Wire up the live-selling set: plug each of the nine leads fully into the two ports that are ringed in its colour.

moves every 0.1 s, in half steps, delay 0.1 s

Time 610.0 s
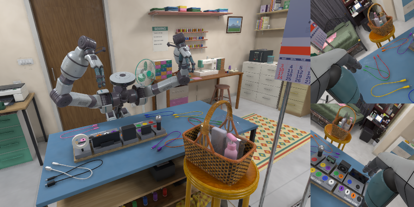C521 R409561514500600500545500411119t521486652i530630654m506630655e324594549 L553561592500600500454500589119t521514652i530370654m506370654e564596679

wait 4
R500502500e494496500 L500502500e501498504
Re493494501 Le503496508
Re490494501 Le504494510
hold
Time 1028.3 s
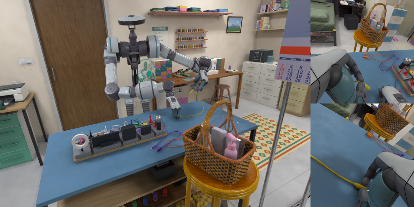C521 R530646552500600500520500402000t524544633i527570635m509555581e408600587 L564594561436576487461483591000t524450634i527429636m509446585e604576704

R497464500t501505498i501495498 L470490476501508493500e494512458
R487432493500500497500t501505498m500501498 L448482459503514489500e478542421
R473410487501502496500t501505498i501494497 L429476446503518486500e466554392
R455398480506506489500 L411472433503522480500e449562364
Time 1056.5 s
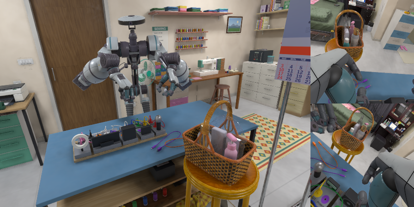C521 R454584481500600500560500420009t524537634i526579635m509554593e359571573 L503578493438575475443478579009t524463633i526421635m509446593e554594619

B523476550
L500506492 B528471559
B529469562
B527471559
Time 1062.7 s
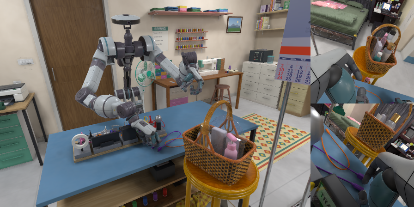C521 R486644457514598488576481438008t524537634i526579635m509554593e368597550 L541579493447575461424478562009t524463633i526421635m509446593e557594629

R500512500
R500512500
R501512501
R500500500
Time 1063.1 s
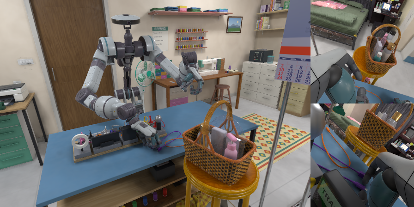C521 R486645457515598488576481438008t524537634i526579635m509554593e369598551 L541579493447575460424478562009t524463633i526421635m509446593e557594629

hold
hold
hold
hold
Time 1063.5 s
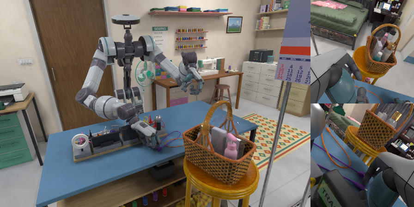C521 R486645457515598488576481438008t524537634i526579635m509554593e369598551 L541579493447575461424478562009t524463633i526421635m509446593e557594629

hold
Rt500503500i500497500
Rt500505500i500495500
hold
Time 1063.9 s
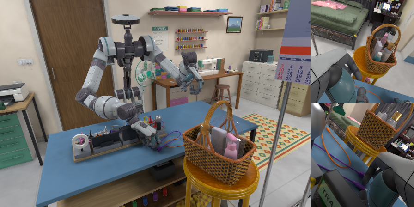C521 R486645457514598488576481438008t524538634i526578635m509554593e369598551 L541579493447575460424478562009t524463633i526421635m509446593e557594629

Rt500504500i501495500
Ri501495500
Rt500503499i501495500
Rt500503499i500495500
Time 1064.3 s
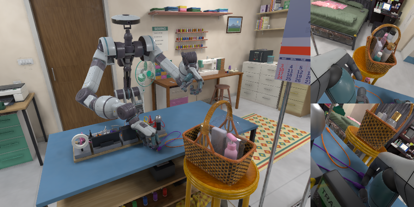C521 R486645457515598488576481438000t524543634i527572635m509554593e369598551 L541579493447575460424478562009t524463633i526421635m509446593e557594629

Rt500504500i500498500
Rt500501499
Rt501502498i501497498m500500496
R500504500
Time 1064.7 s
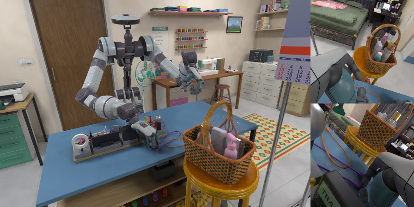C521 R486645457514598488576481438000t524544634i527570636m509554593e369598551 L541579493447575460424478562009t524463633i526421635m509446593e557594629

Rt501504498i501495498m500500496
Rm500500496
Rm500500496
Rm500500496
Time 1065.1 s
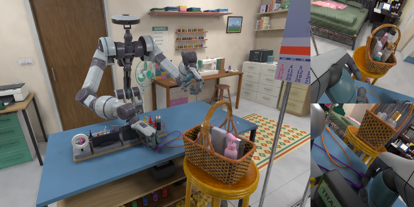C521 R486645457515598488576481438000t524543633i528569636m509554588e369598551 L541579493447575460424478562009t524463633i526421635m509446593e557594629

R501504501m500500496
hold
Rm500501497
hold
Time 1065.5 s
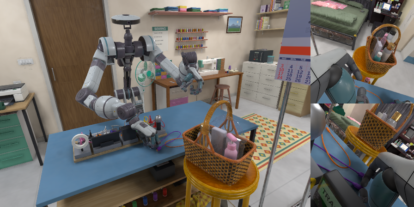C521 R486645457515598488576481438000t524543633i528569636m509554583e369598551 L541579493447575460424478562009t524463633i526421635m509446593e557594629

hold
hold
R500504500
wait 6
R500486500t501505498i501495497 L497502497
R504466501t501507498i501493497m500500499 L493506496
R521438510504500499500t501507497i501493496 L489512494
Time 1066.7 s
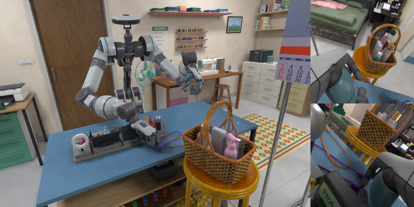C521 R486644457514598488576482438000t524543633i528569636m509555581e369598551 L541579493447575461424478562009t524463633i526421635m509446593e557594629

R540422520514500497500m500500498 L486514491
R562412528534502492500t501508496 L483520489
R573414531552502487500 L482520487
R581418536564500485500 L482524487
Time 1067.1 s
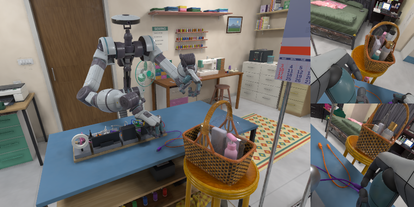C521 R495628462518598503575488435000t524543634i527569636m509555579e373594547 L538582491447575460424478562009t524463633i526421635m509446593e555595628

R582420537567500482500 L482524487
R582418537567502482500 L480522486
R579424537565502480500 L482522487
R571430534558502482500 L483518489
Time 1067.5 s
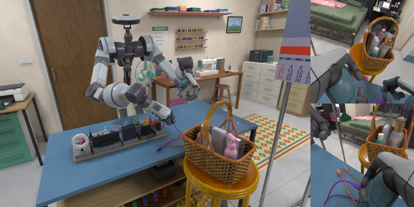C521 R512611472530584546574510434000t524543634i527569636m509555579e392586541 L534587488447575461424478562009t524463633i526421635m509446593e553597627

R561446530548500483500 L487518490
R542462520534500489500 L490512493
R527474513521502493500 L493508496
R511488506510502496500
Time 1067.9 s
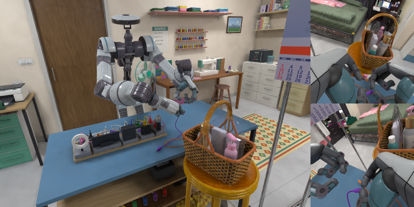C521 R524600478537563568576522439000t524543634i527569635m509555579e407582540 L532590486447575461424478561009t524463633i526421635m509446593e550598626

R503496503
hold
hold
hold
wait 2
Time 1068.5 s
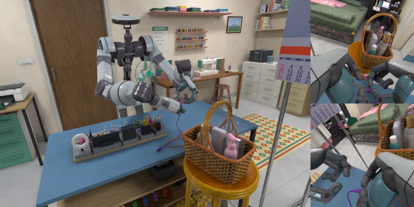C521 R525599479539560570576522439000t524543634i527569635m509555579e408581541 L531590486447575460424478561009t524463633i526421635m509446593e550598626

R499502499 L500500500
hold
hold
hold
L501504501496498504500
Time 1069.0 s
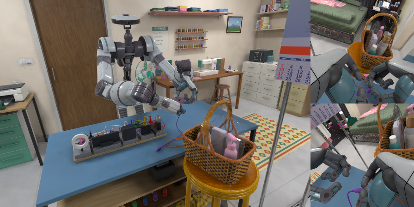C521 R525599479539560570576522438000t524543634i527569635m509555579e408581541 L531590486447575460424478562009t524463633i526421635m509446593e550598626

L500508503491496508500
L500514506484494516500
L501514507480494520500
L503520508476492524500
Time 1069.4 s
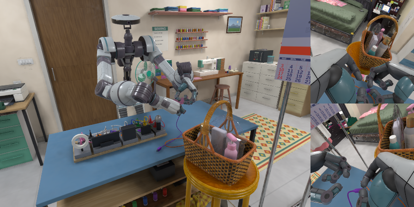C521 R525599479539560570576522438000t524543634i527569635m509555579e408581541 L531592487442566452424477561009t524463633i526421635m509446593e548605631

L503520508472492525500
L500522508470492524500e469558557
L500524508470490524500e466554554
L500524508472490525500e457552551
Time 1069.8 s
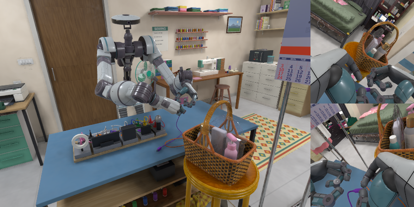C521 R525599479539560570576522438000t524543634i527569635m509555579e408582541 L531595488436545438425476561009t524463633i526421635m509446593e542616642

L500524508472490525500
L499524507470492524500
L499526507470492524500
L500524506469490525500
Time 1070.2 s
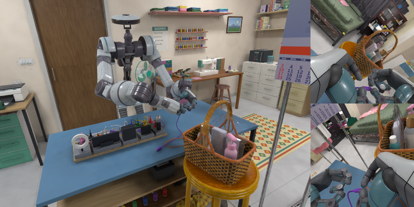C521 R525599479539560570576522438000t524543634i527569635m509555579e408581541 L531598489434523429425476562009t524463633i526421635m509446593e535623648

L499522504469490523500
L496522504472492520500
L499520504476492518500
L499514504482494516500
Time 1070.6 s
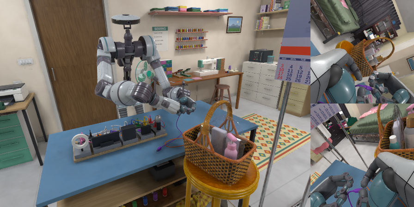C521 R524599479539560570576522438000t524543634i527569635m509555579e408581541 L530601489436499423425477562009t524463633i526421635m509446593e525630655

L500512503487496510500
L500504500493498504500
L500502500
hold
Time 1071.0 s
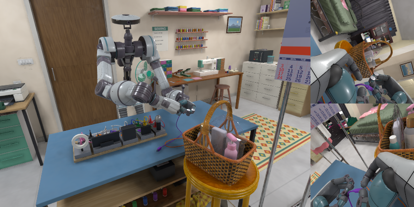C521 R525599479539560570576522438000t524543634i527569635m509555579e408581541 L531602490439489422425478562009t524463633i526421635m509446593e523632657

hold
L497498494
L493494487
L489494483
L489494483
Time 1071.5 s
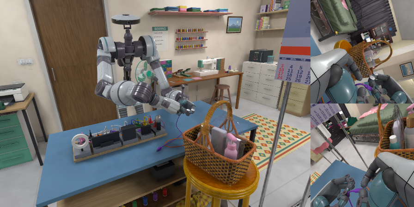C521 R525599479539560570576522438000t524543634i527569635m509555579e408581541 L530602488438489422425478562009t524463633i526421635m509446593e521631655

L489496486
L492496489
Lm499500500
L499500499
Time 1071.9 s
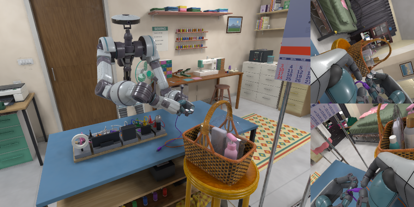C521 R524599479539560570576522438000t524543634i527569635m509555579e408581541 L528601486438489422425478562009t524463633i526421635m509446593e520631653

hold
hold
Lt500498501i500502500
Lt500495500i501505500
Li501505500m501500500
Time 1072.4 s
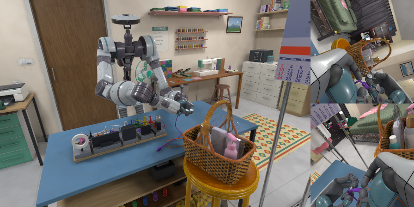C521 R525599479539560570576522438000t524543634i527569635m509555579e408581541 L528601486439489422425478562009t524463633i526421635m508446593e520631653

Li501505500
Rt502508496i501494497m500501500 Lt500498500i500505500
Lt500498500i500505500
Lt500497500i500505500
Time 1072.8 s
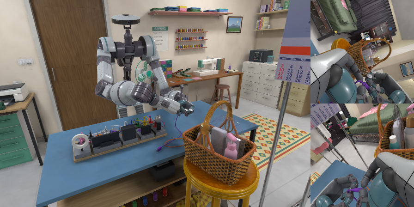C521 R525599479539560570576522438000t524543634i527569635m509555579e408581541 L528601486439489422425478562001t524458633i527427636m509446593e520631653

Lt500496500i501505500
Lt500496500i500500499
Lt500496500
Lt500496500i500498500
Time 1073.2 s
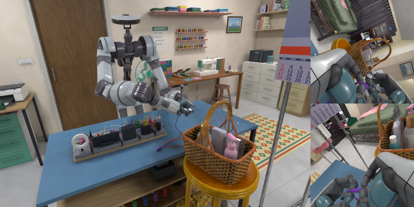C521 R525599479539560570576522439000t524543634i527569636m509556579e408581541 L528601485439489422425478562000t524454633i528432636m509446593e520631653

Lt500496500
Lt500496500
Rt501507497i501495497 Lt500496500
Rt501505498i501497498 Lt500496500
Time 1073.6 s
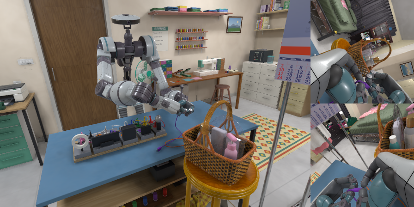C521 R524599479539560570576522438000t525543634i527569636m509556579e408581541 L528601486439489422425478562000t524450634i527430636m509446593e520631653

Rt500504498m500499501 Lt500500499
Rm500499502 Lt500498498i500504498m500500499
Ri500497499m500499503 Lt501497497i501505497m500500496
Li501505498
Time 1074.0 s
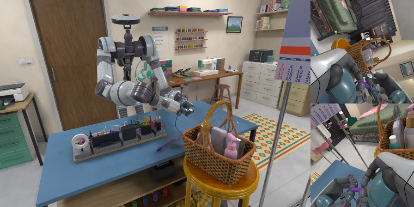C521 R525599479539560570576522438000t525544634i528569636m509555580e408581541 L528601486439489422425478562000t524450634i527430636m509446593e520631653

Lt501495498m500500496
Li501505498m500500496
Lt501494497i501506497m500500496
Lm500500496
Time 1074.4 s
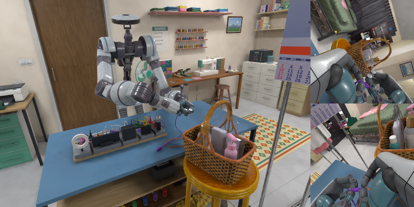C521 R525599479539560570576522438000t525544634i527569636m509555582e408581541 L528601486439489422425478562000t524450633i528430636m509445588e520631653

hold
Li501505497m500500496
L499498499t500497498i500504498m500500496
Lm500499498
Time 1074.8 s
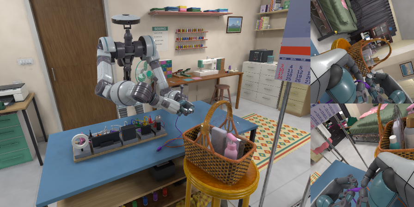C521 R525599479539560570576522438000t525544634i527569636m509555582e408581541 L528601486439489422425478562000t524450633i527430636m509445582e519631653

hold
L500500500m500500501
hold
Lt500498499i500502499m500501502
Lt500503499i500499499m500501505
Lt500508500i499495500m500500508
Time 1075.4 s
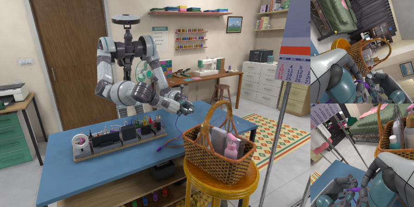C521 R525599479539560570576522438000t524544633i527569636m509555582e408581541 L528601485439489422425478562000t524450633i527430635m509445582e519631653

Lt500509500i499494500m500500508
Lm499500507
hold
hold
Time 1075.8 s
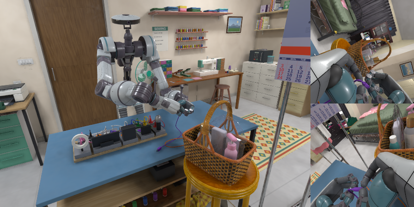C521 R525599479539560570576522438000t524544633i527569636m509555582e408581541 L528601485439489422425478562003t524458633i526425635m509446591e519631653

Lm500499501
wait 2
L500498500497502500500
L503494500
L506492500
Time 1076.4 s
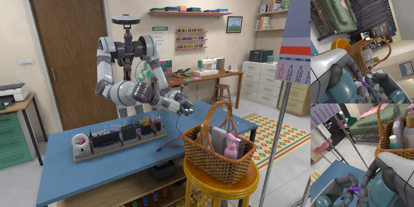C521 R524599479539560570576522438000t524544633i527569636m509555582e408581541 L528601485438488422425478563005t524459633i526424635m508445593e521631653

hold
hold
hold
hold
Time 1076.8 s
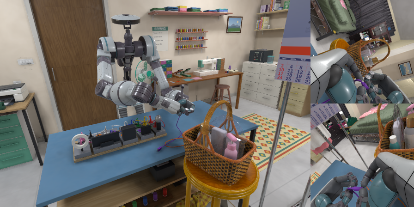C521 R525599479539560570576522438000t524544633i527569636m509555582e408581541 L528600486438488423426478563005t524459633i526424635m508445593e522631653

Rt500503499i501496497m500500501 Lt500498500i500502500
Lt500495500i500505500
hold
Lt500496500i500505500
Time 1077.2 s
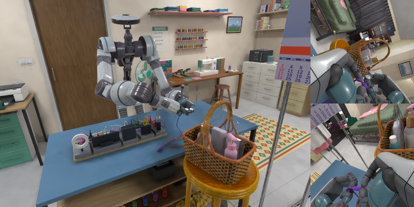C521 R525599479539560570576522438000t524544634i527569635m509555583e408581541 L528600485438488423426478563002t524458633i527426636m508445593e522631653

Lt500497500i500502500
Lt500497500i500499500
Lt500497500i500499500
Lt500496500
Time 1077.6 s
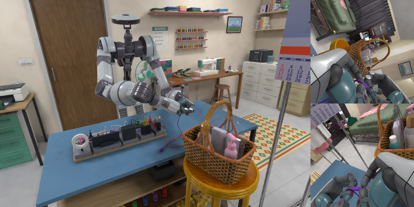C521 R524599479539560570576522439000t524544634i528569635m509555583e408581541 L528600485438488423426478563000t524453633i527429636m508445593e522631653

Lt500496500m500500499
Lt500496500
Lt500496500
Lt500496500
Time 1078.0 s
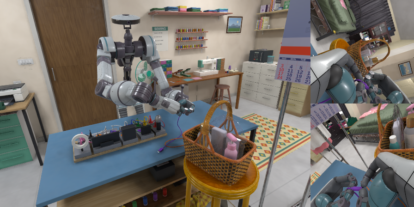C521 R525599479539560570576522438000t524544634i528568635m509555583e408581541 L528600485438488423426478563000t524449633i527428636m508445593e522631653

Lt500499499i500503499
Lt501497498i501506498m500500496
hold
Lm500500496
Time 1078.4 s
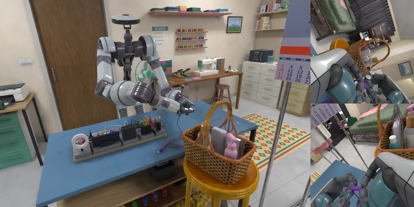C521 R525599479539560570576522438000t524544634i528568635m509555583e408581541 L528600486438488423426478563000t524448634i527428636m508445592e522631653

Lm500500496
Lm500500496
Lt501496497i501505497m500500496
Lm500500496
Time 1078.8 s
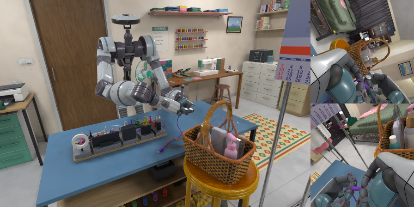C521 R524599479539560570576522438000t524544634i528568635m509555583e408581541 L528600486438488423426478563000t524449634i527429636m508445586e522631653

Lm500500496
Lt501495498m500500496e524494504
Ri500497499 Le552484510
L500500500m500499498e568474511
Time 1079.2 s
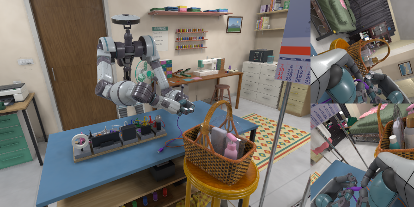C521 R524599479539560570576522439000t524544634i528568635m509555583e408581541 L528600485438488423426478563000t524449633i527429635m508445581e523630653

R501500501 Le566470510
Le562470509
Le557472506
Rt501504498m500500499 L499500499e551472503
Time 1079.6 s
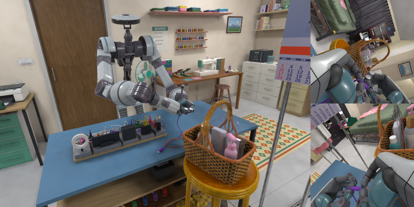C521 R525599479539560570576522438000t524544634i527569635m509555583e408581541 L528600486438488422425478563000t524449633i527429636m508444579e536625656

Ri501496498 L499498499t501495497e547472502
Rt501505498m500500498 Lt501494497i501506497e542474500
Rm500501498 Le540474500
Rm500501498 Le538474499
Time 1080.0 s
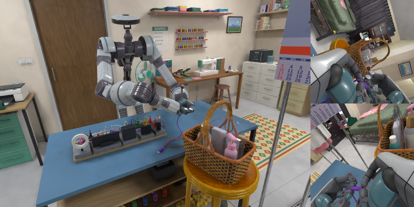C521 R524599479539560570576522438000t524544633i528569635m509555582e408582541 L528600486438488422425478563000t524449633i527429635m508444579e545620656

Rt501506497i501495497m500501498 Li501507497e534474497
L499500499500502500500t501493497e533474499
Rt501507497i501494497 Le531474497
Le531474497
